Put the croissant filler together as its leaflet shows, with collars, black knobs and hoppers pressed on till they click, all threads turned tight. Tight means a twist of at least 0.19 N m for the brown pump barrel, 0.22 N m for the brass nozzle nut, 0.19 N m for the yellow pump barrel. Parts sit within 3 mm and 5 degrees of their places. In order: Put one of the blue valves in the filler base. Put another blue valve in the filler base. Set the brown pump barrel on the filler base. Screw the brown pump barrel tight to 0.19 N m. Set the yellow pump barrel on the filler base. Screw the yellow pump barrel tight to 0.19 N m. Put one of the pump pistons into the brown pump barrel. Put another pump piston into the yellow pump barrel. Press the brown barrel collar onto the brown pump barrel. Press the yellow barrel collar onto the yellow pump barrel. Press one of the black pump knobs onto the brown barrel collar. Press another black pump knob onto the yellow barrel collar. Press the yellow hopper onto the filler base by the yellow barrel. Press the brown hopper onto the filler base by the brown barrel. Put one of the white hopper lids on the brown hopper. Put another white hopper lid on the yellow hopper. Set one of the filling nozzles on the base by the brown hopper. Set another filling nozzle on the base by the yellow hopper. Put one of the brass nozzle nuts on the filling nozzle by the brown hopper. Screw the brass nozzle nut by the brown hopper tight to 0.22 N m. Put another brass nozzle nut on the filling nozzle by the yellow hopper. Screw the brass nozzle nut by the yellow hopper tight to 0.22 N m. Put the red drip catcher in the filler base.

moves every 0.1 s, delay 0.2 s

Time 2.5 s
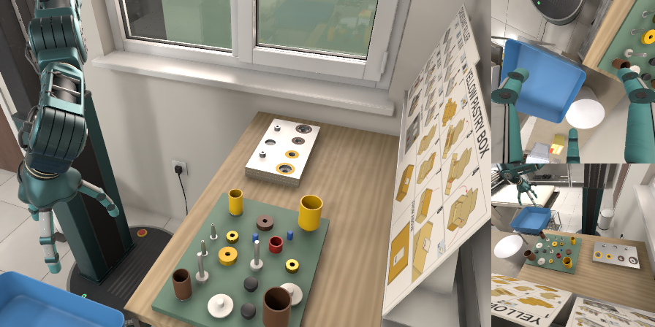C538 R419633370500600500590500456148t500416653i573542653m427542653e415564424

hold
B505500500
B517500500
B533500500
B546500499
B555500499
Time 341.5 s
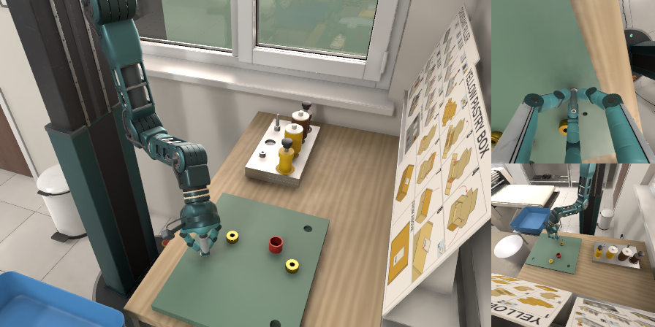C538 R474691406500600500475500597012t500487652i513507652m487507653e431646475

R500499501t500505497i493496496m507496496
R500489502t500511493i486492490m515492490
R502480506t500517490i480488486m520489485
R510478521500499500500t500515491
R516483539500498501500m519489487
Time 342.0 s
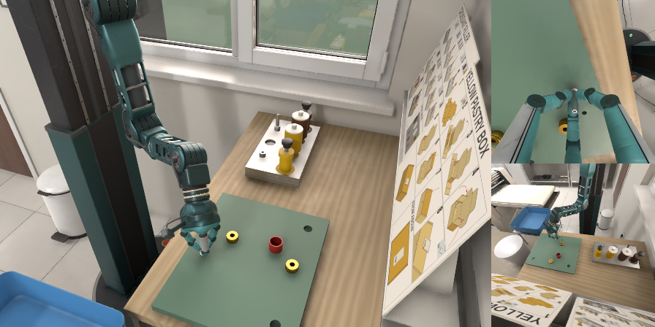C538 R474688407501600500475500597007t500489652i511506652m490506652e431646475

R520487550500497501500t500514492
R521491552500497500500
R522493552501497500500
R521494552501497500500
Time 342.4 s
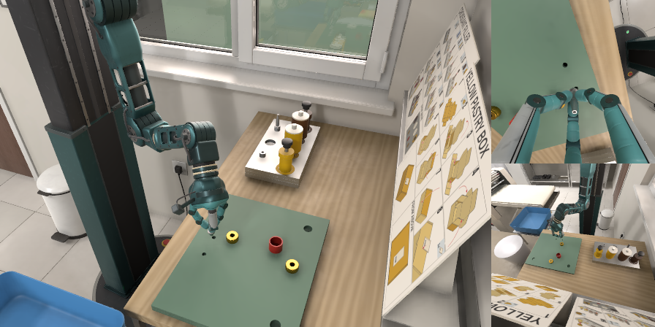C538 R481681423500600499472501596006t500490651i511506651m490506652e429647481

R521494552501496500500
R521494552501496500500
R522494552501497500500
R522494552501497500500
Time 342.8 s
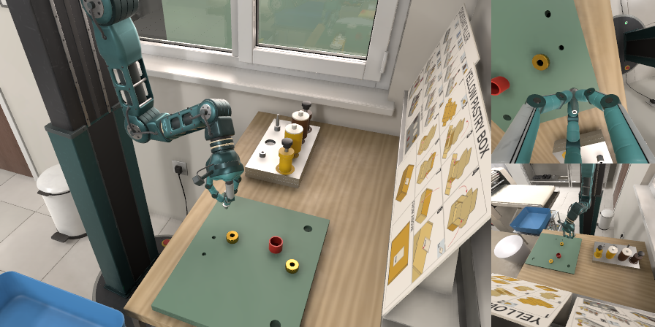C538 R490678444500600499467501594006t500490651i511506651m490506652e429647485

R522494552501497500500
R522494552501497500500
R522494551501497500500
R522494552501496500500
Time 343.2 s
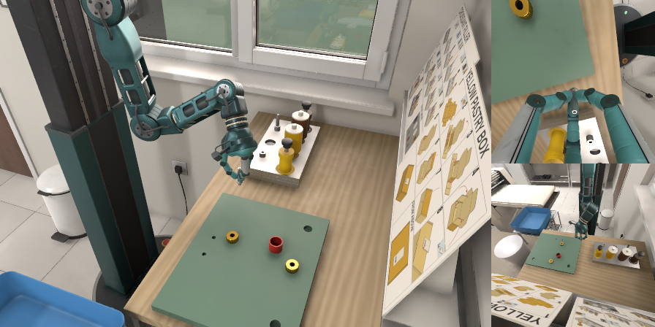C538 R498676464500600499464501593006t500490651i511506651m490506652e432646486

R522495552501496500500
R521496552501497500500
R520498549500497500500
R518501544
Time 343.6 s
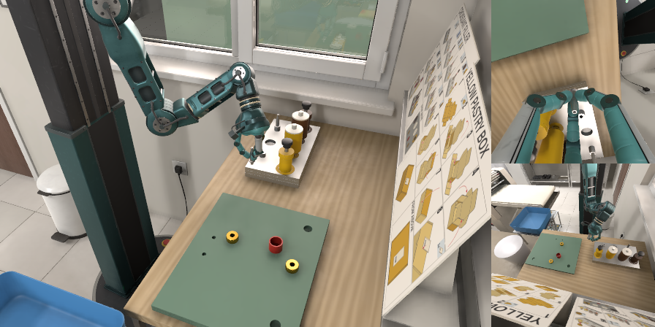C538 R508674485500600500459500591006t500490651i511506651m490506652e442645491

R512506529501498500500
R507510516
R502508505
hold
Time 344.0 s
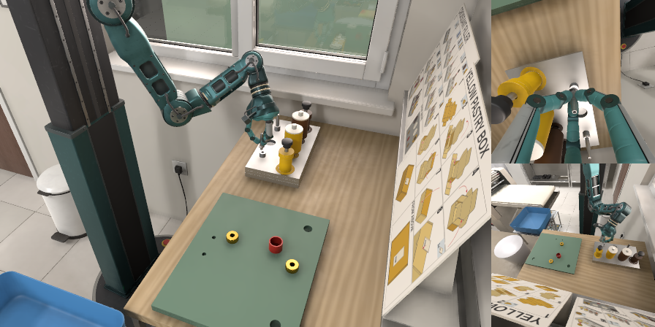C538 R515675503499600499456500590006t500490651i511506651m490506652e450642498

hold
hold
R501502499501500500500
R501504499502500500500
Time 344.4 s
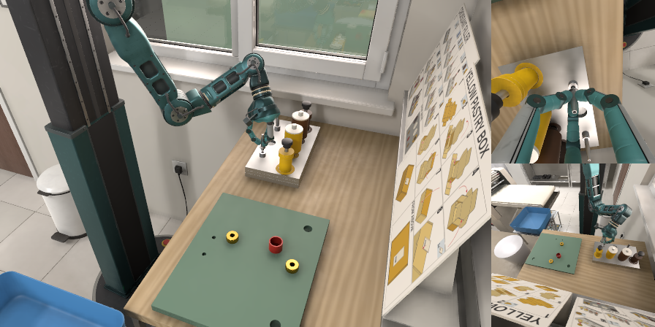C538 R515676504500600500455500590006t500490651i511506651m490506652e450642498

R501505499502500501500
R500505499
R500505499
R500507500
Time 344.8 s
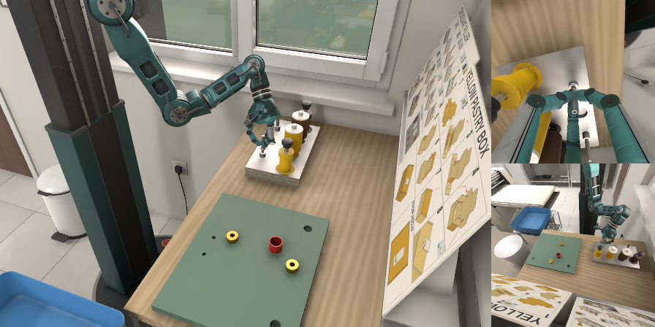C538 R516678504499600502455497589006t500490651i511506651m490506652e450642497

R500508500
R500507500
R500504500
hold
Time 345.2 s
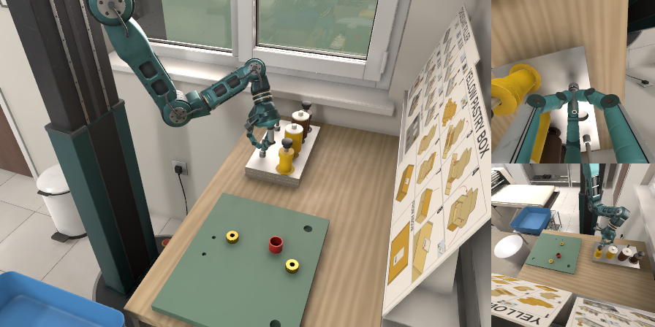C538 R516680504499600502455497590006t500490651i511506651m490506652e449642497

hold
Rt500507497i490494495m510495495
Rt500501500i499500500m501500500
Rt500499500i501500500m499500500
Rt500498500i501501500m499501500
Rt500498499i501501499m499501499
Rt500497499i502501499m498501499
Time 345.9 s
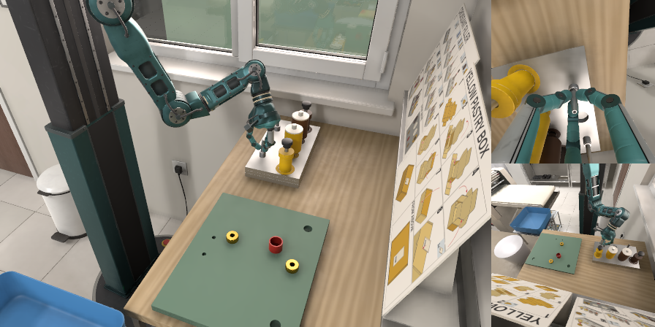C538 R516681504499600502455498589010t500488652i512507652m488507652e449642497

Rt500494500i506503500m494503500
Rt500494501
R500499500t500496501i503501501m497502501
R500490500t500493501i505503501m494503501
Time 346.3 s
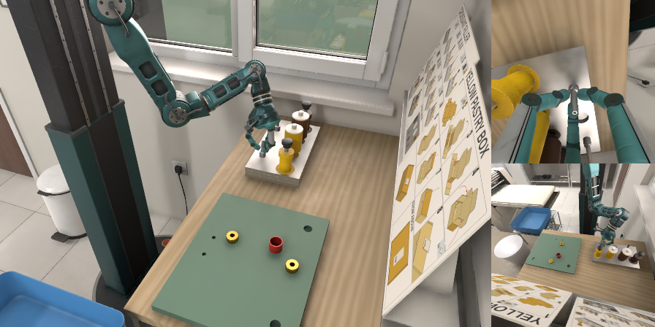C538 R516682504499600502455497589020t500482652i517510652m484509652e449642497

R500479499t500488500i509505500m491505500
R500471491i508505500m491505500
R500469480
R501479465499500500500t500498500
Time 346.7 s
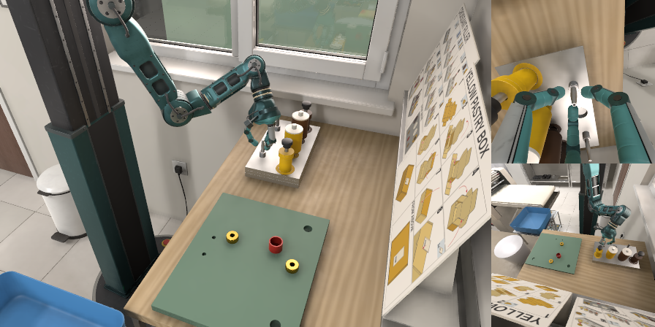C538 R516674503499600502455498589039t500472652i524514652m477513652e451641497

R501494453499499500500
R500504445
R500506444
R498506444499499499500
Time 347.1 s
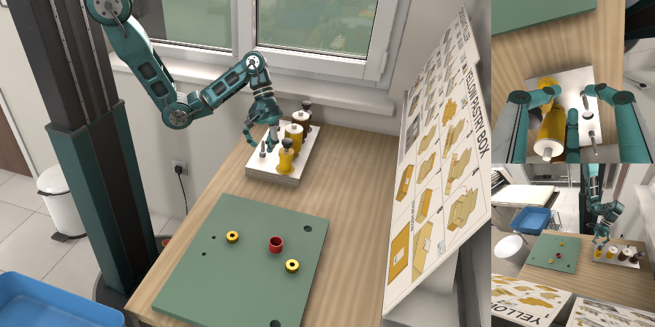C538 R516669488499600502455498589044t500470652i526515652m474515653e451642494

R495506445
R491506445499499500500
R487506446499499500500
R483506447
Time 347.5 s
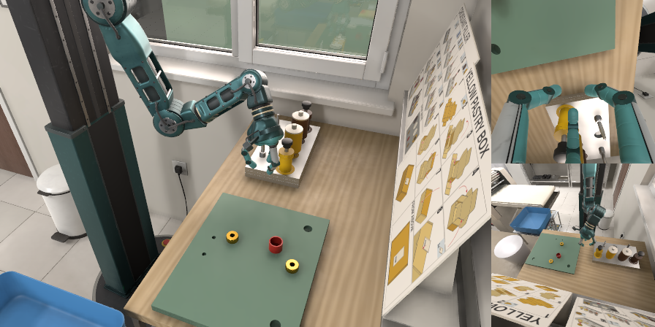C538 R514672462499600502454498589044t500470652i526515652m474515653e447643484

R479505448499499499500
R476505451
R473506452499499500500
R471506453499499500500
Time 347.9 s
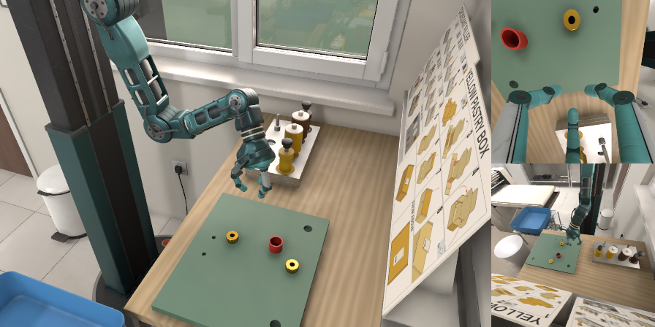C538 R507674442500600501452499588044t500470652i526515652m474515653e443644480

R471507454499499500500
R477516462499499500500
R485528474
R492530488
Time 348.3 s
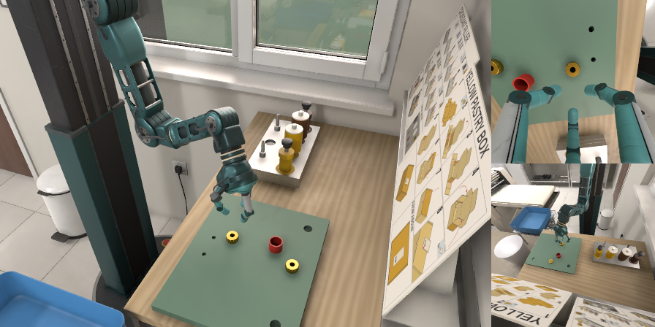C538 R494679422500600501451499587044t500470652i526515652m474515653e437645475

R497523496
R500513500
hold
hold
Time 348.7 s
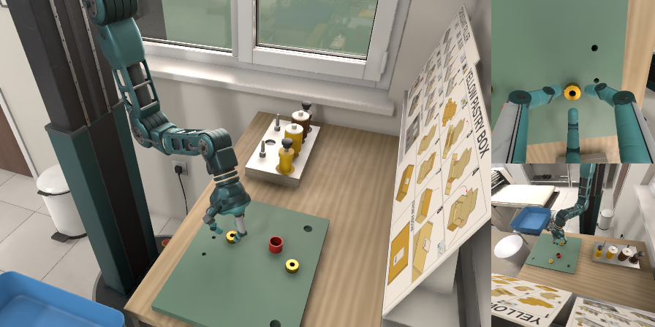C538 R492688418500600500451499587044t500470652i526515652m474515653e435645476

hold
R501503501
R501506501
R501509501
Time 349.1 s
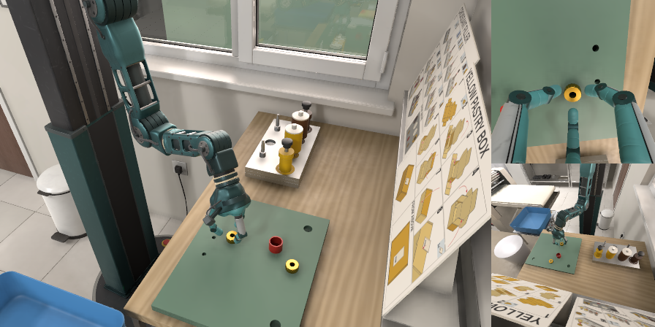C538 R492689418500600500451500587044t500470652i526515652m474515653e435645476

R500510500
R500509500
R500506500
R500503500
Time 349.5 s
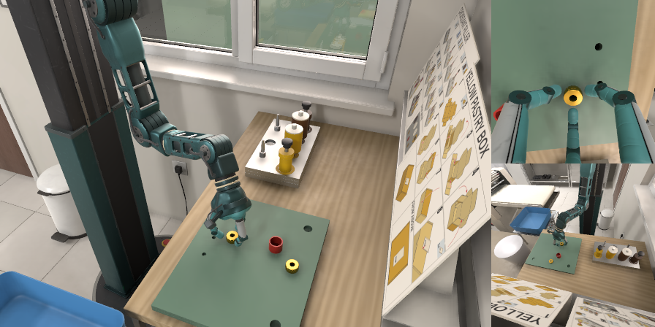C538 R492693418500600500451500587044t500470652i526515652m474515653e434646476

hold
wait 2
Rt500504500i496498500m504497500
R500500500500499500500
Rt500504500i496498500m504497500
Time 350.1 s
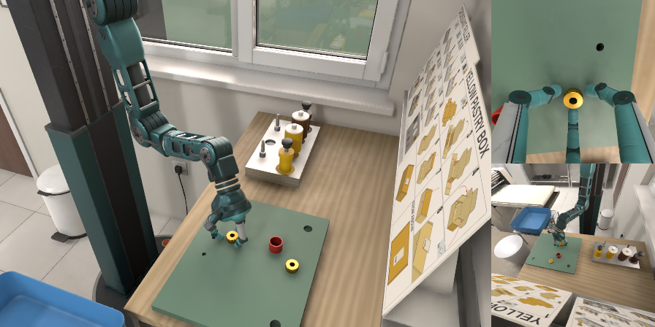C538 R492694418500600500451500587044t500470652i526515652m474515653e434646476

Rt500504500i496498500m505497500
Rt500504500i496498500
Rt500504500i496498500m505497500
Rt500501500i499499499m502499499
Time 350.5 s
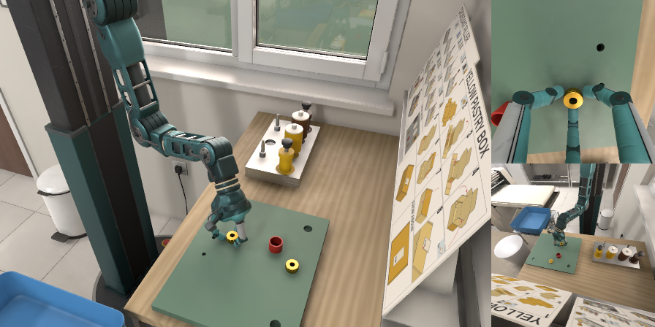C538 R492694418500600500450500587033t500475652i522512652m479512653e434646476

R500499500t500506498i492495496m509495496
R500494503t500512495i485491492m516491492
R499488507499499499500t500515493i481489490m520489489
R496485520499496500500
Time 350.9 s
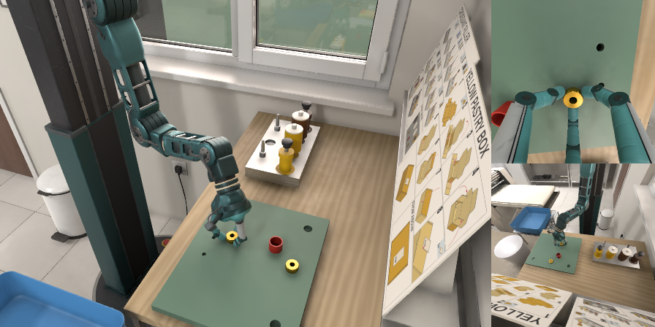C538 R492693419500600500450500587030t500476653i520512652m480511653e434646476

R494485535500492500500
R492486547501489500500
R491487552501487500500
R491488555500487500500
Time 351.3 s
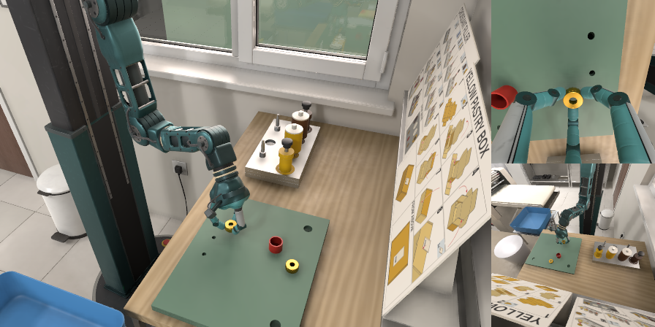C538 R491687429500600499443501582028t500478652i520511652m481511652e428647483

R492489555500487500500
R493490555501487500500
R495490555501486501500
R500490556501486501500
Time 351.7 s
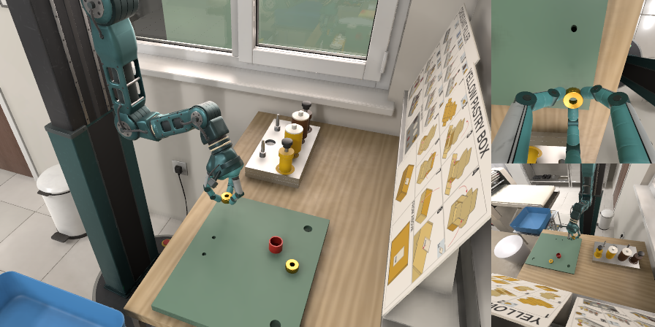C538 R488683449501600499431501572028t500478652i520511652m481511652e419647489

R504490556501486500500
R509490555501487500500
R513490555501487500500
R519490554501487500500
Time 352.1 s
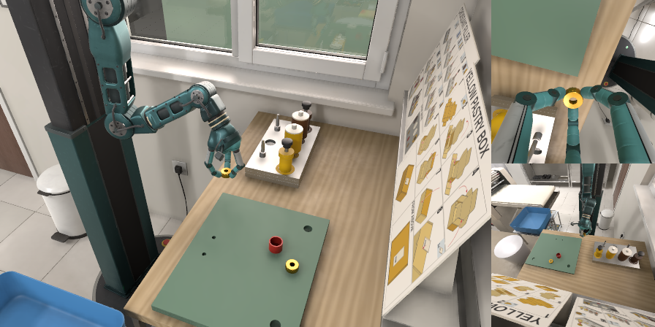C538 R487679472500600499418501557028t500478652i520511652m481511652e412647488

R522491553501487500500
R526491551501488500500
R528490549501488500500
R531490547501488500500
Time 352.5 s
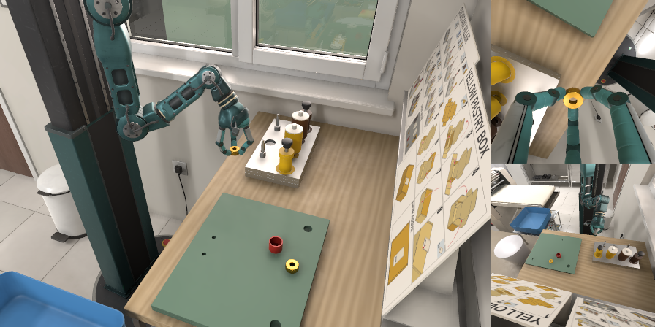C538 R495674497501600499408501538028t500478652i520511652m481511652e425647488

R532491546501488501500
R534491545501489500500
R535491544501489500500
R535491545501489500500
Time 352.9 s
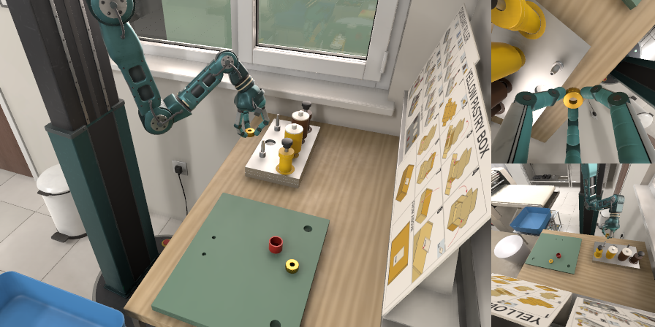C538 R508670516500600499402500522028t500478652i520511652m481511652e441644497

R534492544500489499500
R532495542500489499500
R529499538501490499500
R520505525501493499500
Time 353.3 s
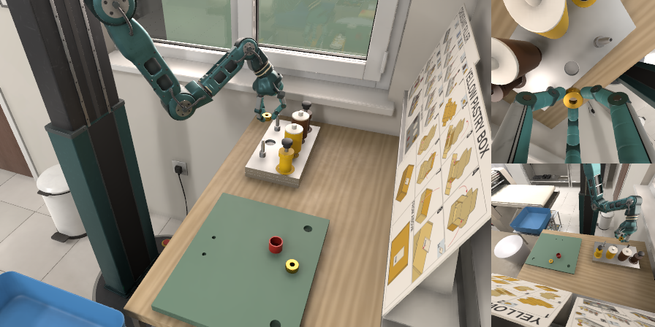C538 R523667535500600499400500506028t500478652i520511652m481511652e456637508

R510509513
R503507504501499500500
R501502500
hold
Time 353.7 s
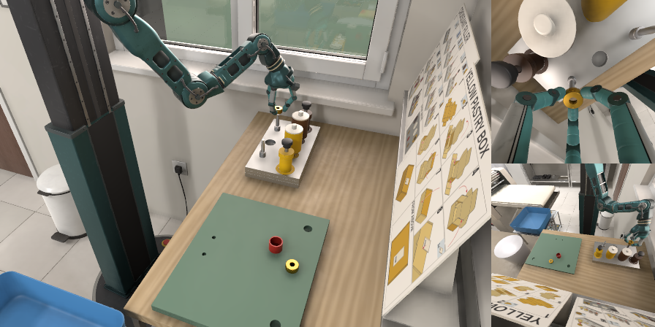C538 R530670544500600499400500498028t500478652i520511652m481511652e460634511

hold
hold
R500500500
hold
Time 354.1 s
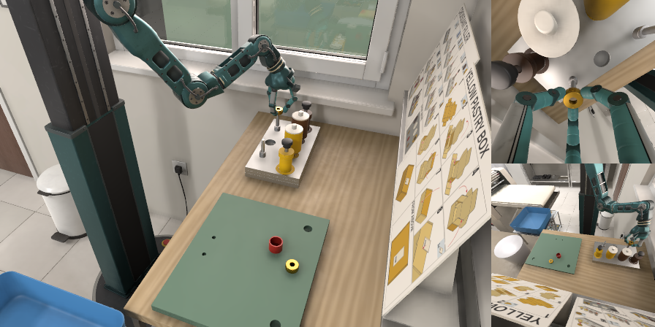C538 R530670544500600500400500498028t500478652i520511652m481511652e460634511

R500502499500500499500
R500504499
R500508500
R500511500
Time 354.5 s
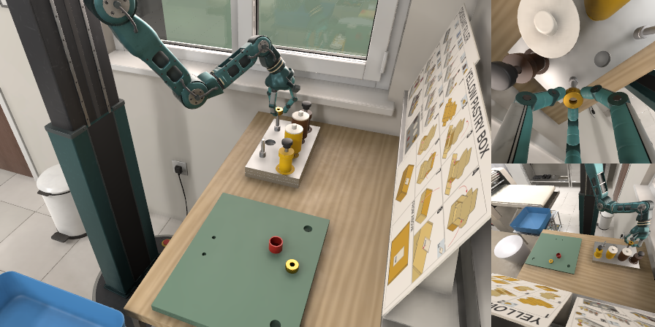C538 R531671544501600500400501498028t500478652i520511652m481511652e459635511

R500515500
R500516500
R500517500
R500516500
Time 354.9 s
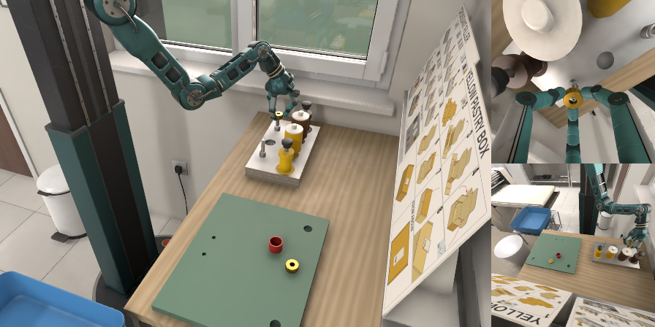C538 R531676544501600500400501498028t500478652i520511652m481511652e459635510

R500514500
R500510500
R500506500
hold
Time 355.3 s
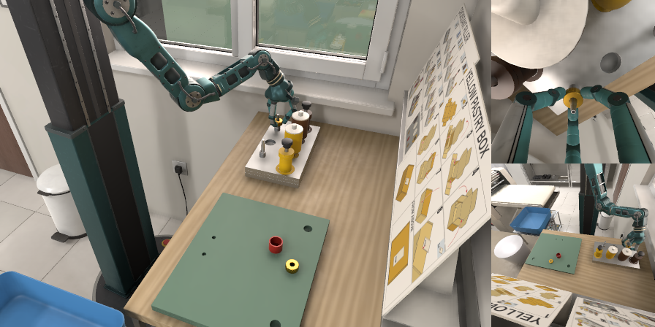C538 R531682544501600500400501498028t500478652i520511652m481511652e457636509

hold
R500500500
hold
hold
R499501499
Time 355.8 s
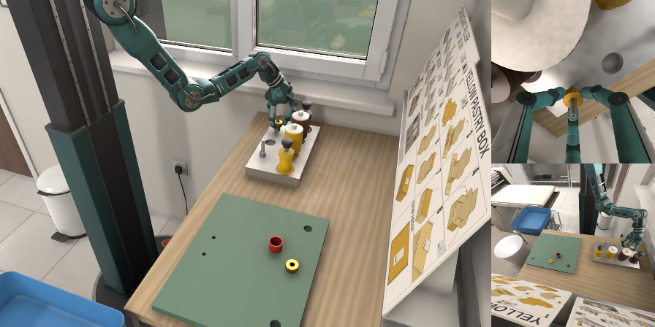C538 R531683544501600500400501498028t500478652i520511652m481511652e457636509

R498502499
R498503499
R499502500
R500502499
hold
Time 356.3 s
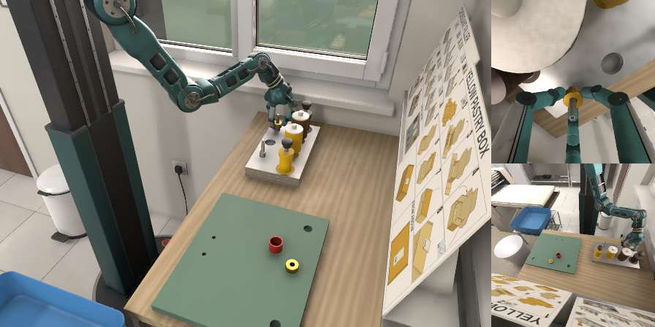C538 R530684544501600500400501498028t500478652i520511652m481511652e457637509

R501501500
hold
R501501501
hold
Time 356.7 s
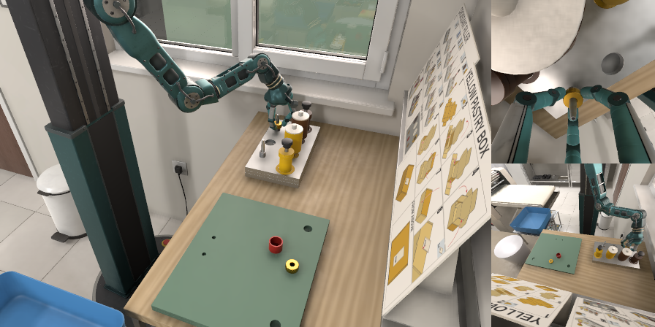C538 R530684544501600500400501498028t500478652i520511652m481511652e457636509

R500501501
R499502501
R499502500
R499502499m518491490
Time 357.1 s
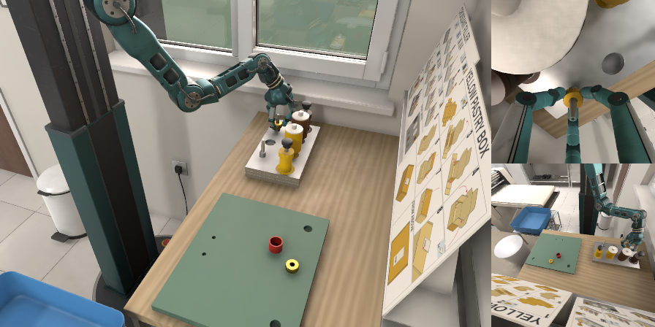C538 R530684544501600500400501498028t500478652i520511652m481511652e457636509

hold
R500503500
hold
Rm518491491
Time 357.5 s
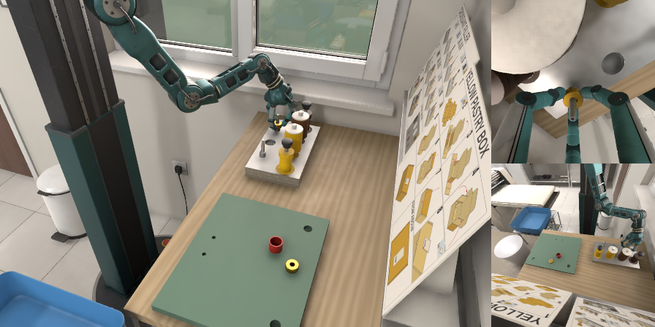C538 R530684544501600500400501498028t500478652i520511652m482511651e457637509

hold
hold
R500501500m518491492
R500499500m518491492
R500498500m518491492
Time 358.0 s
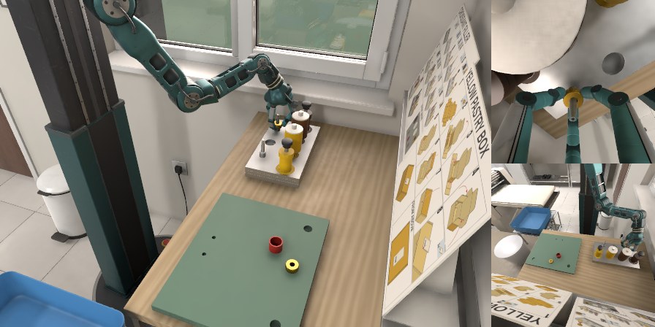C538 R530684544501600500400501498028t500478652i520511652m482511651e457637509

R500498500m518491491
R500498500
Rm518491490
Ri483489491m518491490
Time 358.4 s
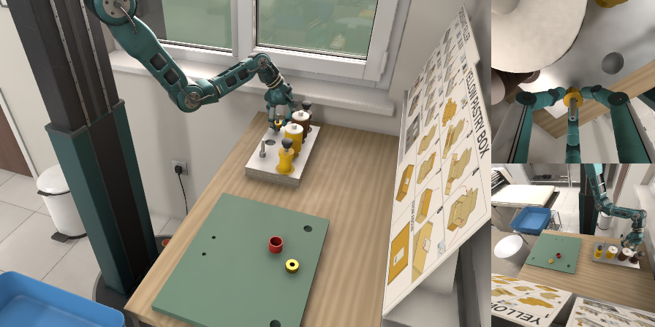C538 R530684544501600500400501498028t500478652i520511652m481511652e457637509

Ri483489491m518491490
Ri483489491m518491491
Ri483489491m518491491
Ri483489491m518491491
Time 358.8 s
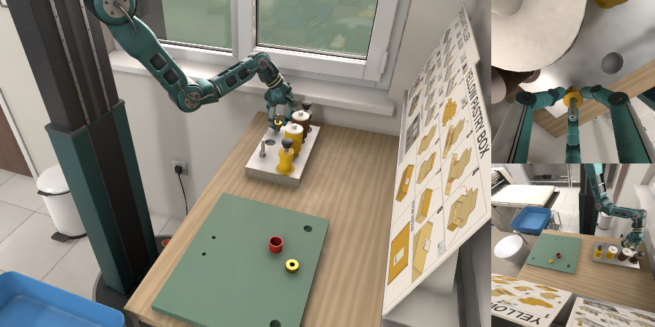C538 R530684544501600500400501498028t500478652i520511652m482511652e457636509

Ri483489491m518491491
R501500500499500500500i483489491m518491491
R500501500i483489491m518491491
R499502500i483489491m518491491
R500502499i483489491m518491491
Ri483489491m518491491
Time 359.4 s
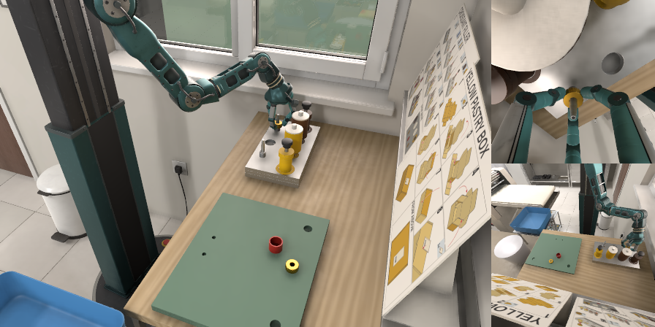C538 R530684544501600499400501498028t500478652i520511652m482511652e457636509

Ri483489491m518491491
R501501500i483489491m518491491
R501501501i483489491m518491491
Ri483489491m518491491
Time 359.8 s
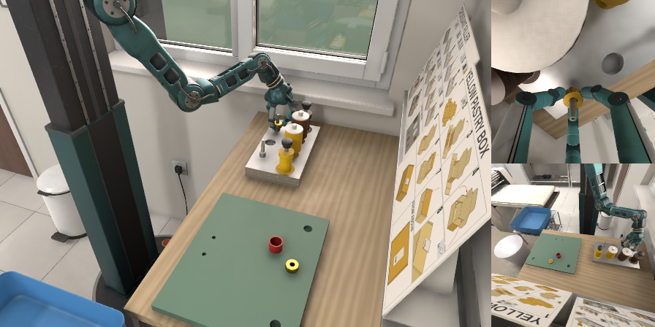C538 R530684544501600499400501498028t500478652i520511652m481511652e457636509

R500501501i483489491m518492491
Ri483489491m518491491
R499500499i483489491m518492491
Ri483489491m518492491
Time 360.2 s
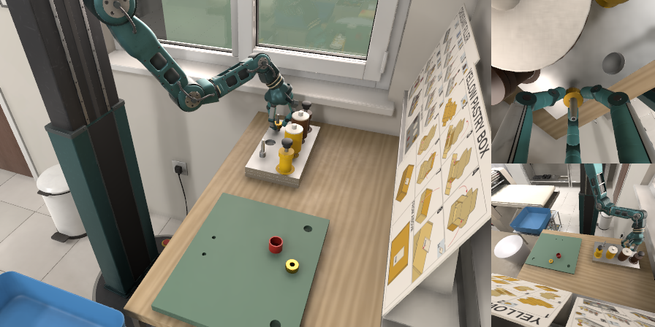C538 R531685544501600499400501498028t500478652i520511652m481511652e457636510

R500500499t500514493i483489491m518492491
R501501499i483489491m518492491
Ri483489491m518492491
R500500499i483489491m518492491
